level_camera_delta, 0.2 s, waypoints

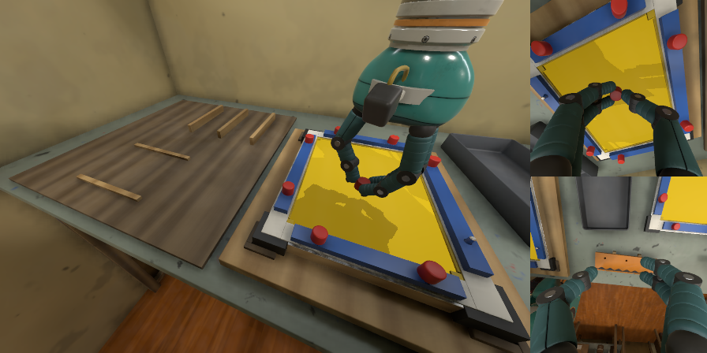R 465 43 52, 0 100 0, 98 0 -19, 60, tips 0 -39 145, 12 38 146, -12 38 146. L 134 163 182, 0 100 0, -68 0 73, 7, tips 0 12 145, 12 -12 146, -12 -13 146. Base. Head 12 41. Camera 246, 0 66 75, 100 0 0

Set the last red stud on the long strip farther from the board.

R500500500500500500501t500500500i500500500m500500500 L553500462500514499493t500489495i500509496m500511496 B500500500 E500500
